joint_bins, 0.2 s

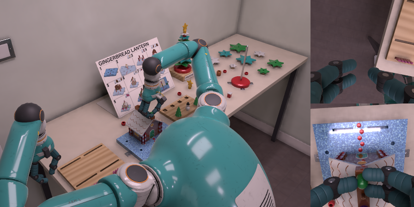R joints 129 81 -65 138 119 -93 8, 335 -166 152, 0 1 -100, 16 99 1, 6, tips 0 -14 129, 12 8 130, -12 10 130. L joints 133 108 -71 125 -61 104 -39, 371 328 204, 1 -1 -100, 0 -100 1, 15, tips 0 16 145, 12 -16 147, -12 -16 147. Torso joints 330. Base. Camera -289 641 937, 49 -65 -58, -80 -60 0

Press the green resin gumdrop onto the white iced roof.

129 128 129 130 130 128 130 0 128 128 128 128 128 128 128 128 128 128 128 128 128 128 128 128 31 128 128 128 128 128 128 128 128 128 128 128 128 128
